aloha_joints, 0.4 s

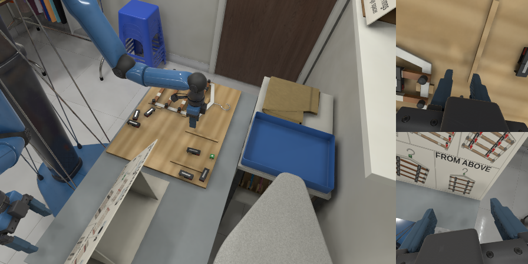R joints 54 -6 135 26 -111 -66, 346 -428 176, 48 4 -88, 38 -91 18, 94. L joints -2 23 81 0 -103 5, 579 196 65, 3 0 -100, 5 -100 0, 32. Torso joints 670. Base. Camera 770 -510 920, -14 60 -78, 94 33 8
[-0.041, 0.405, 1.417, -0.003, -1.797, 0.087, 0.34, 0.948, -0.098, 2.354, 0.457, -1.937, -1.157, 1.00, 0.670, 0.000, 0.000, 0.000]

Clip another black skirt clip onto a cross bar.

[-0.226, 0.542, 1.187, 0.000, -1.719, 0.306, 0.34, 0.948, -0.098, 2.354, 0.457, -1.937, -1.158, 1.00, 0.670, 0.000, 0.000, 0.000]
